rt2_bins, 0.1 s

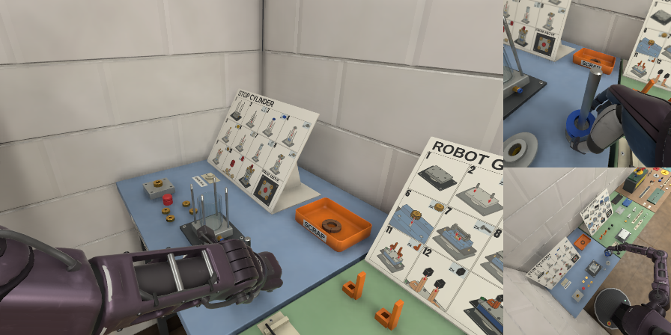R 489 -328 885, -4 47 -88, 100 3 -3, 30, tips 12 9 104, 12 65 105, 6 38 53, -8 35 47, -19 36 43. Base. Camera 275 -691 1328, 46 77 -44, 86 -52 -1

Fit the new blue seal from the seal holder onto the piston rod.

0 129 128 127 127 142 128 208 128 128 128 128 128 128 128 128 128 128 128 128 128 128 128 128 128 128
